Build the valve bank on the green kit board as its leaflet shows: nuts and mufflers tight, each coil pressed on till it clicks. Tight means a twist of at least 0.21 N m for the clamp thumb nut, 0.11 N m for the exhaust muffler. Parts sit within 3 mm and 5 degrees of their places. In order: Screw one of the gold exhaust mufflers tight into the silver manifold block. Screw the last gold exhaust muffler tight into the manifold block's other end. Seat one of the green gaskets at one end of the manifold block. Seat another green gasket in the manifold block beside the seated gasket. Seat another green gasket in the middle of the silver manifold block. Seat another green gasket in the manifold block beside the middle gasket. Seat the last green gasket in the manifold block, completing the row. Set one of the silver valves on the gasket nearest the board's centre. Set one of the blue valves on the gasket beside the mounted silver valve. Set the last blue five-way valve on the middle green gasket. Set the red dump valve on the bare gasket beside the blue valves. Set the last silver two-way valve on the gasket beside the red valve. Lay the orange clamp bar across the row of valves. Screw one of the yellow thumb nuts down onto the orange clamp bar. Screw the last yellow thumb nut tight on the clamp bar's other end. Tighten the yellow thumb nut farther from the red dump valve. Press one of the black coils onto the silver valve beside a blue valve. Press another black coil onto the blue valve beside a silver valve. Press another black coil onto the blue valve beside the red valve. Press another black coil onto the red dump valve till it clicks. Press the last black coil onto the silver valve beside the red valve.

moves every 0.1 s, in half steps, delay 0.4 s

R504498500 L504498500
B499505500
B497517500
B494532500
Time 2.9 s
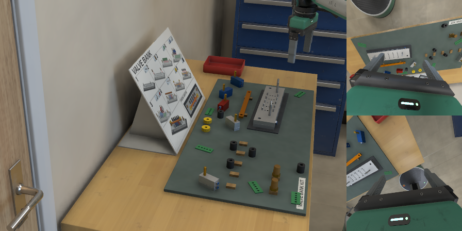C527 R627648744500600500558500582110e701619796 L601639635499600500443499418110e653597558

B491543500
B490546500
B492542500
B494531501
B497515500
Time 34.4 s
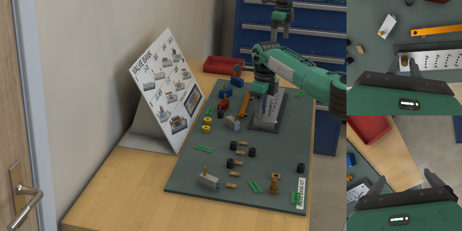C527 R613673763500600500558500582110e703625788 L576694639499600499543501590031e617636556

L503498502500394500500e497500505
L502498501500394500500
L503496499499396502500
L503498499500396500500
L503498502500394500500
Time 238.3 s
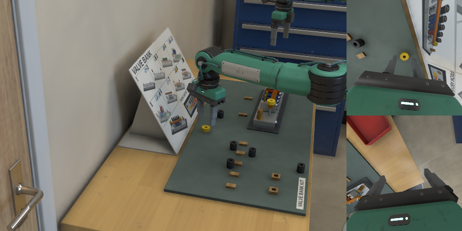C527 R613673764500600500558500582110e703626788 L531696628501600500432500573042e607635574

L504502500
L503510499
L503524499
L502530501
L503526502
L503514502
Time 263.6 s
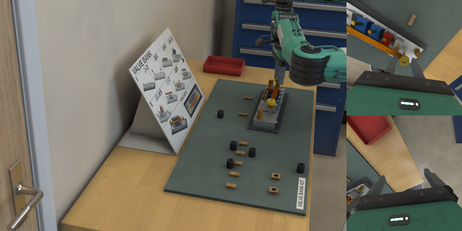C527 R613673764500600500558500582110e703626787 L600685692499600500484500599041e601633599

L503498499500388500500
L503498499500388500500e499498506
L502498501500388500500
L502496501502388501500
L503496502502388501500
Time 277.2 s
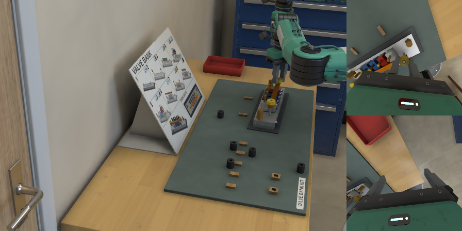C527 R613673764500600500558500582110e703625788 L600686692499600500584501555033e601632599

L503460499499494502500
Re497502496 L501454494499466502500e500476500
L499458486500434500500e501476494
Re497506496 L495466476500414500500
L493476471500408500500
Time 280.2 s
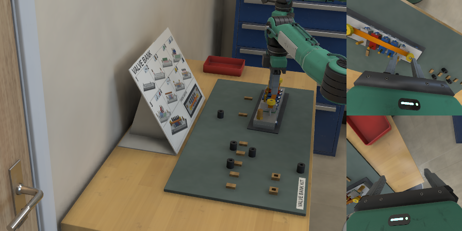C527 R613673764500600500558500582110e703626787 L586676649500600500507500400040e614628561

L501504498500496500500
hold
hold
hold
hold
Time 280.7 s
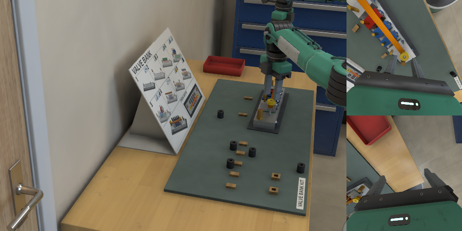C527 R613673764500600500558500582110e703626787 L585679645499600499545500411040e616628558

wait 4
L503506502
L503516502
L503526502
L504528500502500501500
L504520500
hold
hold
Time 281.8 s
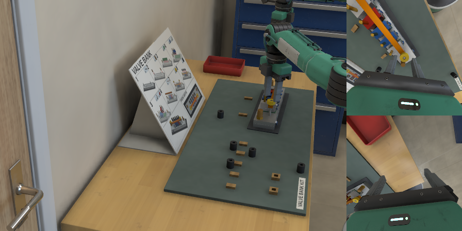C527 R613673764500600500558500582110e703626787 L585680645499600499545500411040e616629557

L502498501
hold
hold
L503498499500500500460
hold
hold
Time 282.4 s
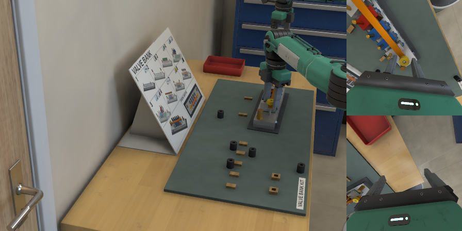C527 R613673764500600500558500582110e703626787 L585686645499600500545501411040e616630557

hold
L502496501500506500500
L502496501500542500500
L502498501500582500500
L503498502499600502500e495498504
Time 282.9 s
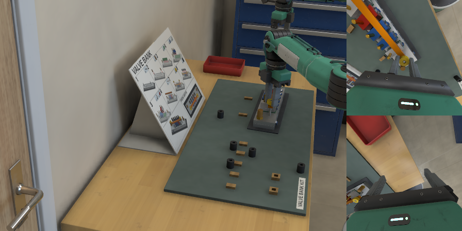C527 R613673764500600500558500582110e703626787 L585686645499600500545500411027e616630557

L503498502499604502500
L503498502500606500500
L503498502500606500500
L502498501500606500500e495498504
L502498501500608500500
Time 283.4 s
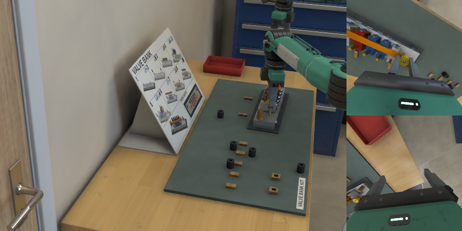C527 R613672763500600500558500582110e703626787 L585686645499600500490500401025e616630557

L502498501499608502500
L502498501499606502500
L502498501499606502500e495496504
L503498499499608502500
L503498499499608502500
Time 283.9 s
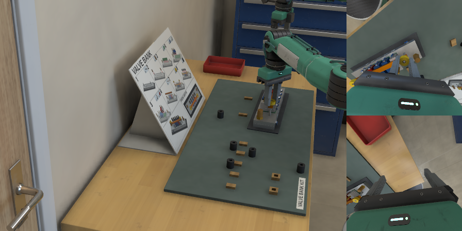C527 R613673763500600500558500582110e703626787 L585686645500600500418500443025e616630557

L503498499500608500500
L502498501500608500500
L502498501499610502500e495496504
L502498501499610502500
L502498501500610500500
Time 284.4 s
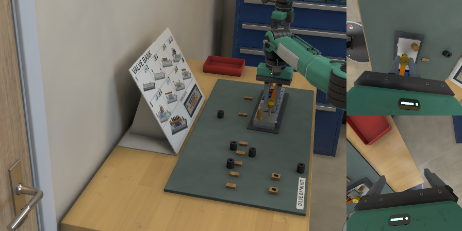C527 R613673764500600500558500582110e703626788 L585686645499600500409499542025e616630557

L502498501500608500500
L503498502499608502500
L503498502499606502500e496496503
L504498500500600500500
L502496501500564500500
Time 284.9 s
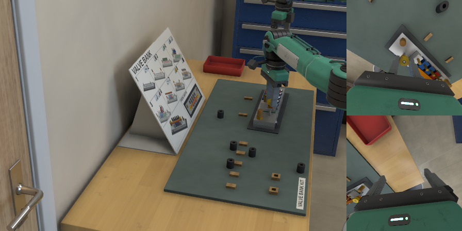C527 R613673763500600500558500582110e703626787 L585686645500600500474500596028e616630557

L502496501500526500500
hold
hold
hold
hold
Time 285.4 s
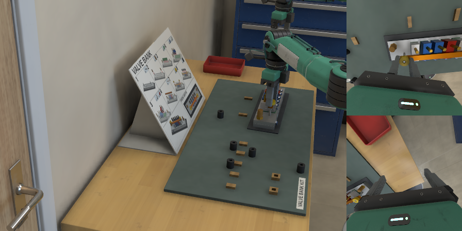C527 R613673763500600500558500582110e703625788 L585686645499600499555501583027e616630557

hold
L503496502
hold
hold
L503496502502520501500
L503496502500538500500
L503496502500530500500
L503496502500512500500
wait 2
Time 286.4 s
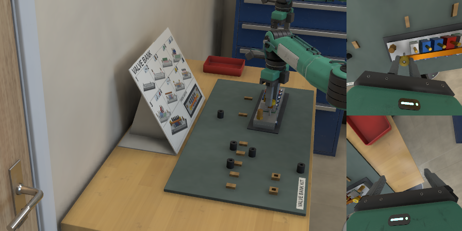C527 R613673763500600500558500582110e703625788 L585686645499600500560501580026e616630557

L503496502500520500500
L503496502500536500500
L503496502500530500500
hold
hold
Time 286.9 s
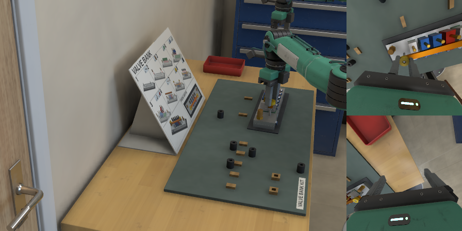C527 R613673763500600500558500582110e703625788 L585686645499600500570501571025e616630557

L504496500500506500515
hold
hold
hold
L501496498
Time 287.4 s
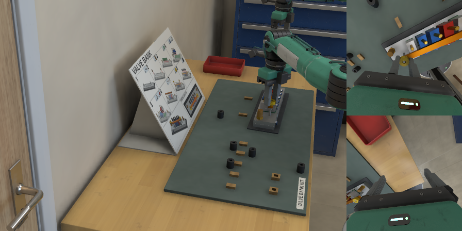C527 R613673763500600500558500582110e703625788 L585686645499600500580501560025e616630557

L502480501
L501458498500496500500
L497434485500480500500
L488424464500462500500e514476483
L476458432500442500500
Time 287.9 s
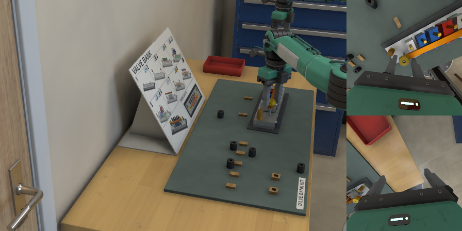C527 R613673764500600500558500582110e703625788 L585685645500600500582501558040e616630557

L466502405500428500500
L461530393500422500500
L459536392500422500500
L460536395500422500500
L462536396500422500500
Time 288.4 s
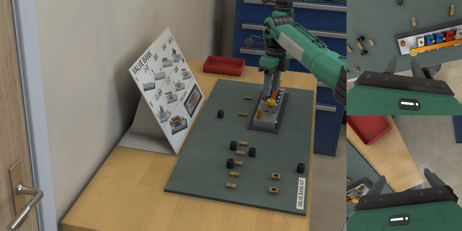C527 R613673764500600500558500582110e703626787 L581673634500600500558500581040e620627552

L462536396498422499500
L464538400498426499500
L472542423499442502500
L483542452499462502500
L494530478499482502500
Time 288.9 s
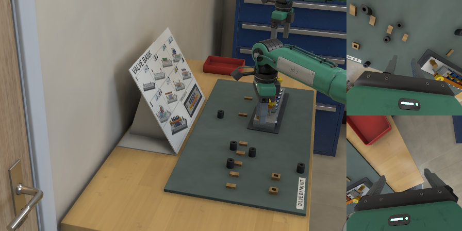C527 R613673764500600500558500582110e703626788 L570683606500600501490500599040e632630538

L500518496
L502506501500500500500
hold
hold
L504498500
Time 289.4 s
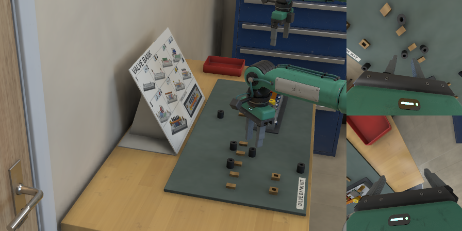C527 R613673764500600500558500582110e703626788 L565693591500600500453500588040e638631534

hold
hold
L502496501
hold
L502498501500500500496
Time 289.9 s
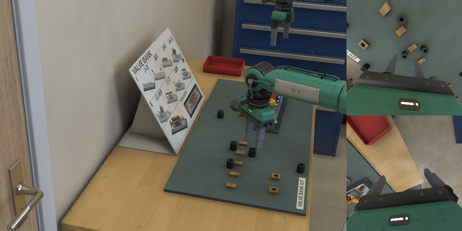C527 R613673763500600500558500582110e703626787 L565694591500600500453500588040e638631534

L502504501
L502510501
L502520501
L502528501
L502524501
L504516500
L504506500
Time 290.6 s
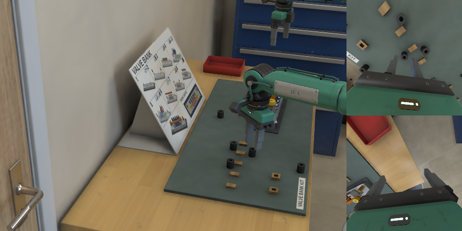C527 R613673764500600500558500582110e703626787 L564696591501600500453500588036e637631534

hold
L502498501
hold
hold
hold
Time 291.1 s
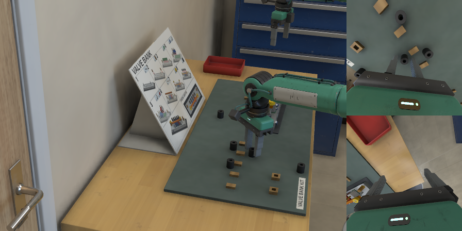C527 R613673763500600500558500582110e703626787 L564701591501600500453500588036e637632534

L503496499500500500464
hold
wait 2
L502492501
L502486501
L503472502
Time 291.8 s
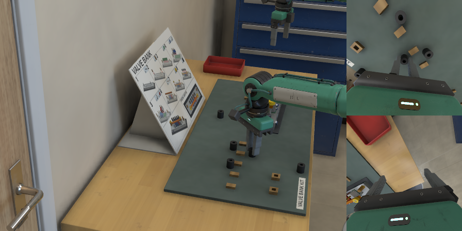C527 R613673764500600500558500582110e703626787 L564701591501600500453500588021e637632534

L504458500
L502458501
hold
hold
L503498499
hold
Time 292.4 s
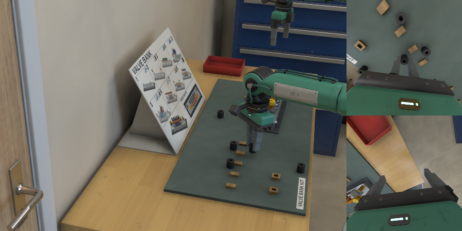C527 R613673763500600500558500582110e703626787 L564696591501600500453500588021e637631534

hold
L506490517499494502500
L512482536499486502500
L521470569500476500500
L530464594500468500500e461494533
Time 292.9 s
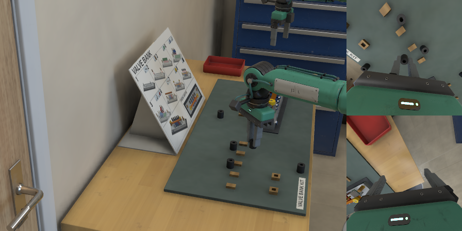C527 R613673764500600500558500582110e703626787 L564693591501600500453500588021e637631534

L532460607500462500500e453490543
Re494498494 L533460610500460500500e450490548
L535462609500460500500e450494557
L534460611500460500500e447492562
L533458610501460498500
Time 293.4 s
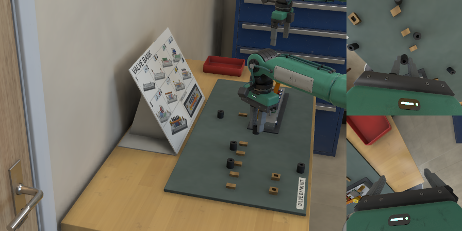C527 R613672764500600500558500582110e703626788 L569687607500600500436500577021e633631538

L533460610500460500500
L534466608500462500500
L531474600500464500500
L522496567500476500500
L512518532502490501500e487502523
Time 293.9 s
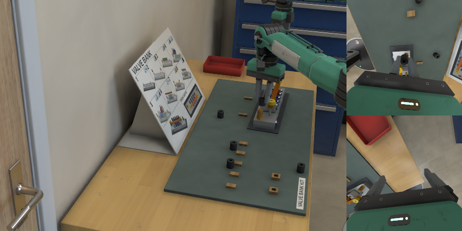C527 R613673764500600500558500582110e703626787 L577677636500600500413500549021e620628552

L505518507e497502505
L503506499e498500503
L503500502
hold
hold
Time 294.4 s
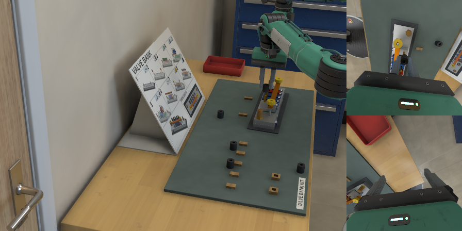C527 R613673764500600500558500582110e703625787 L582676655500600500404500529021e611627567

hold
hold
hold
hold
hold
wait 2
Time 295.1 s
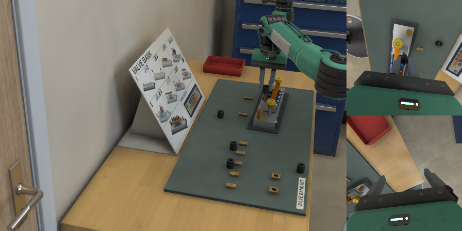C527 R613673764500600500558500582110e703625788 L582677655500600500404499529021e611627567

hold
L503500499
L503504499
L503508499
L503510499
L504512500
L503516502
L502518501
L502518501
L503522499
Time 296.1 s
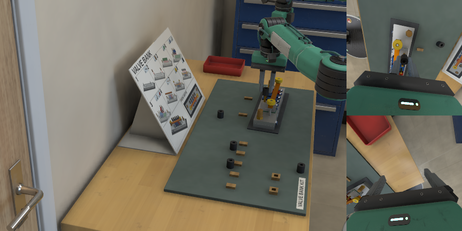C527 R613673764500600500558500582110e703625788 L582679654500600500404500529021e611627566

L504524500
L503514502
hold
L503504499
L503500499
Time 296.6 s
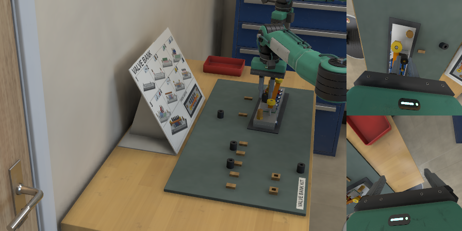C527 R613673764500600500558500582110e703625788 L582684654500600500404500529021e611629566

hold
hold
L503500499498500499515
hold
hold
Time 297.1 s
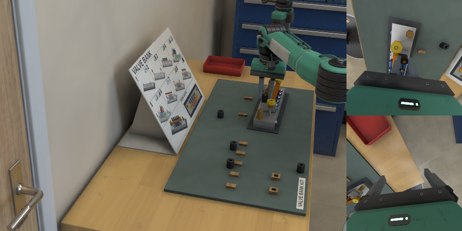C527 R613673764500600500558500582110e703625787 L582685655500600501404499529021e611630566

hold
L503494502
L503480502
L502460501
L496430500
L487414499e495470513
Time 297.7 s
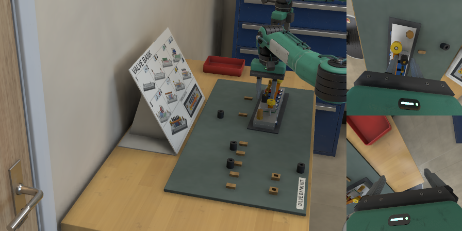C527 R613673763500600500558500582110e703625788 L582686654500600500404500529036e611630566

L454452500
L420508499
L405550497500500500500
L405562497
L410564498
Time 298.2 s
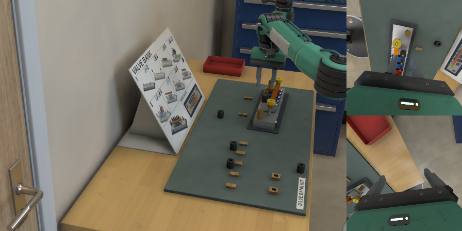C527 R613673763500600500558500582110e703625788 L580673655500600500404500529036e610626567

L413560500e481518547
L429554499e485514544
L450546500
L475532500
L493518501
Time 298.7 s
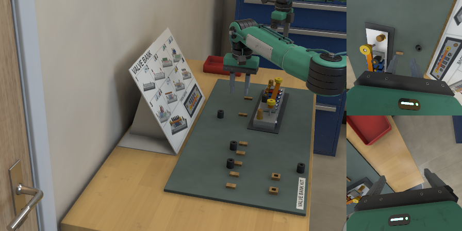C527 R613673763500600500558500582110e703626787 L557683654501600500404501529036e607629576

L501508498
hold
hold
hold
hold
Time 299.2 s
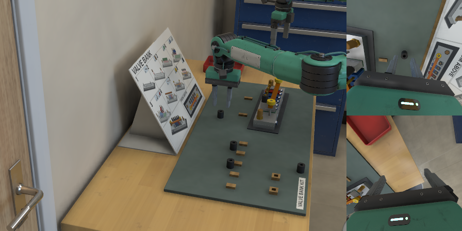C527 R613673763500600500558500582110e703625788 L545693654501600500404501529036e604632582

L502502501
L502510501
L504522500
L504528500
L503524499
L502516501
hold
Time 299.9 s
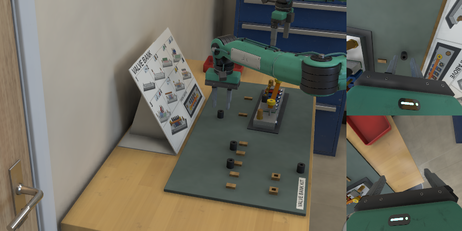C527 R613673764500600500558500582110e703625788 L545695654500600500404500529036e604633582

hold
hold
L503498499500500500464
hold
hold
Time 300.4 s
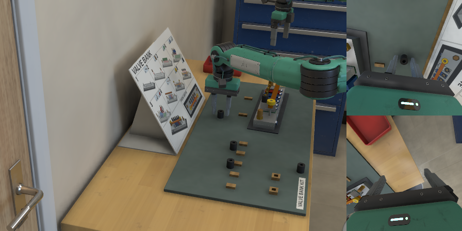C527 R613673763500600500558500582110e703625788 L545701654500600500404500529036e604635583

hold
L504492500
L504484500
L502472501
L502458501
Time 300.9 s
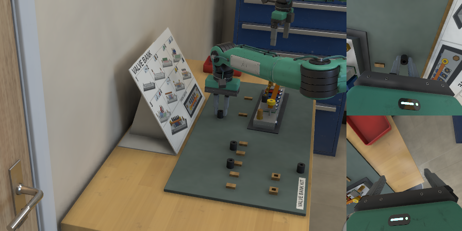C527 R613673764500600500558500582110e703625788 L545701654500600500404500529021e604635583

L502458501
L503476499
hold
hold
hold
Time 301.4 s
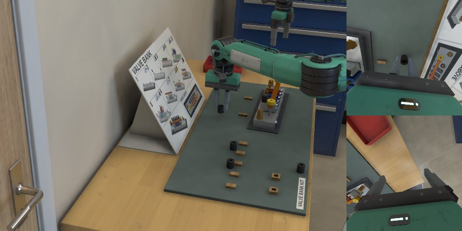C527 R613673764500600500558500582110e703625788 L545695654500600500404500529021e604634582

hold
L519486504
L539474508
L567458515e505480480
L592446519
L606438523
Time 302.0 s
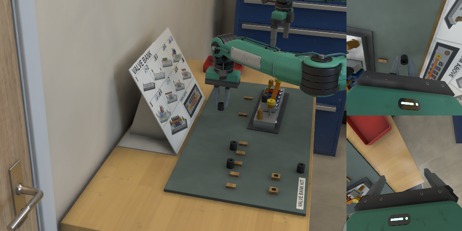C527 R613673763500600500558500582110e703625788 L545693653500600500404500529021e604633582

L611438523
L611442523
L603452521
L572482515
L536512509
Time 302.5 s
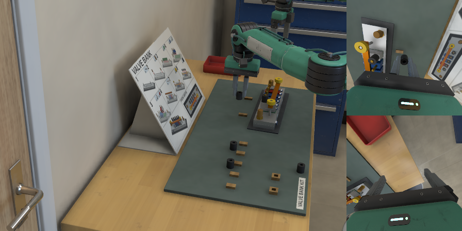C527 R613673764500600500558500582110e703626788 L563683658499600500404499529021e607628575

L514518503
hold
L503498502
hold
hold
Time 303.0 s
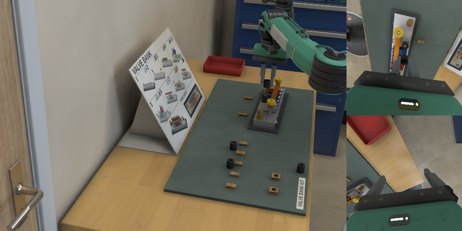C527 R613673764500600500558500582110e703626787 L584676662500600500404500529021e608627573

L503498499
hold
hold
L503498499
hold
hold
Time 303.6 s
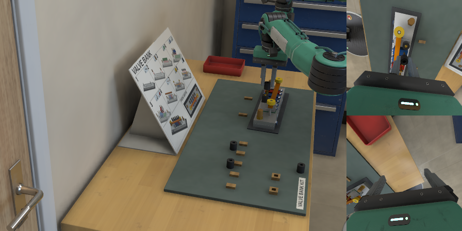C527 R613673764500600500558500582110e703626788 L584677662500600500404500529021e608627573

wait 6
L503502502
L503504502
L503506502
L504508500e499500502
L503514499e499500502
L503516499
L502518501
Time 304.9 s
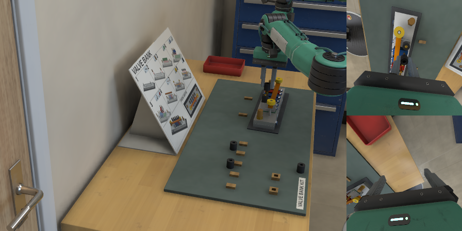C527 R613673764500600500558500582110e703626787 L584678662500600500404500529021e608628573

L502518501
L502522501
L504524500
L504516500
hold
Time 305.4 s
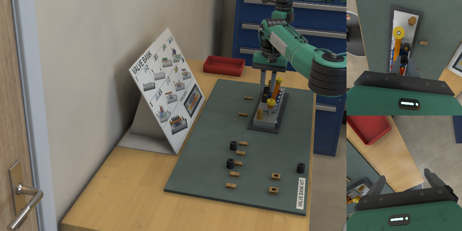C527 R613673763500600500558500582110e703626788 L584683662500600500404500529021e608628573

L503506502500500500500
L504502500
hold
hold
hold
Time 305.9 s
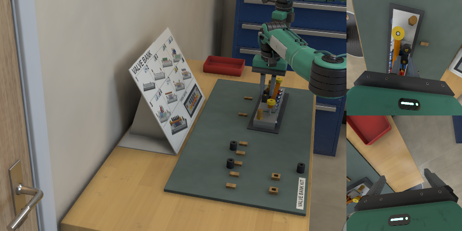C527 R613672763500600500558500582110e703625787 L584685662500600500404500529021e608630573

L503502502500500500515
hold
hold
L503496499
L503486499
L503470499
